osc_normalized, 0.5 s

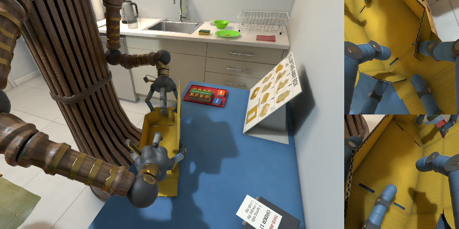R 541 -283 829, -28 85 -46, 95 30 -1, 154, tips 0 -90 179, 45 0 179, 27 84 173, -25 -1 179. L 452 -56 839, 27 -65 -71, -92 -38 0, 81, tips 0 51 178, 37 0 178, -1 -50 178, -36 0 178. Base. Camera 802 -721 1408, -33 71 -62, 92 39 -3

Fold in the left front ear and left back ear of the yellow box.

[0.000, 0.000, 0.000, 0.000, 0.000, 0.000, -0.42, 0.000, 0.000, 0.000, 0.000, 0.000, 0.000, 0.000, 0.000, 0.000, 0.000, 0.000, 0.000, 0.006, -0.083, -0.023, 0.000, 0.000, 0.000, 0.30, 0.000, -0.029, -0.003, -0.043, 0.000, -0.010, -0.004, 0.045, -0.014, 0.035, 0.000, -0.014, 0.000, 0.000, 0.000]
